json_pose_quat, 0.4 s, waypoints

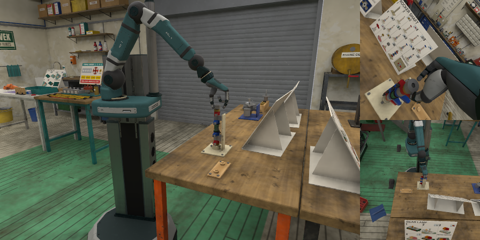R 48 543 234, 0 -1 -100, 0 100 -1, 23, tips 12 16 124, 16 65 124, 7 43 74. Base. Camera 1188 610 471, -94 -22 -26, -22 97 -2
{"arm": {"position": [0.048, 0.543, 0.234], "rotation": [0.001, 0.001, 1.000, -0.003], "gripper": 0.023, "thumb": [0.012, 0.016, 0.124], "index": [0.016, 0.065, 0.124], "middle": [0.007, 0.043, 0.074]}, "base": [0.000, 0.000, 0.000]}

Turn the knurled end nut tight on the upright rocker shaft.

{"arm": {"position": [0.027, 0.542, 0.234], "rotation": [0.001, 0.004, 1.000, 0.000], "gripper": 0.012, "thumb": [0.017, 0.024, 0.124], "index": [0.016, 0.071, 0.126]}, "base": [0.001, 0.000, 0.002]}
